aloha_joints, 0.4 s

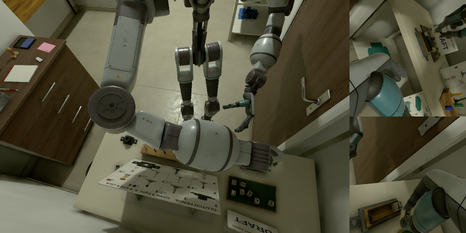R joints 89 18 -107 91 93 -37 -48, 603 166 94, 26 1 -97, -34 93 -9, 3, tips 21 42 154, 24 75 155, 9 55 79. L joints -31 35 -15 122 38 -7 85, 327 121 14, 36 -92 -15, -79 -38 47, 119, tips 21 14 152, 30 -130 154, 6 -130 154. Torso joints 557. Base. Camera 725 -145 890, -46 -4 -89, 10 99 -10
[-0.534, 0.615, -0.261, 2.132, 0.667, -0.128, 1.484, 1.00, 0.021, 0.014, 0.152, 0.030, -0.130, 0.154, 0.006, -0.130, 0.154, 1.562, 0.318, -1.867, 1.586, 1.619, -0.649, -0.835, 0.02, 0.021, 0.042, 0.154, 0.024, 0.075, 0.155, 0.009, 0.055, 0.079, 0.557, 0.000, 0.000, 0.000]

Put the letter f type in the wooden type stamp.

[-0.534, 0.616, -0.261, 2.132, 0.667, -0.128, 1.484, 1.00, 0.021, 0.013, 0.152, 0.030, -0.130, 0.154, 0.006, -0.130, 0.154, 1.540, 0.157, -1.815, 1.341, 1.919, -1.125, -1.466, 0.00, 0.023, 0.056, 0.150, 0.026, 0.062, 0.151, 0.009, 0.055, 0.079, 0.557, 0.000, 0.000, 0.000]
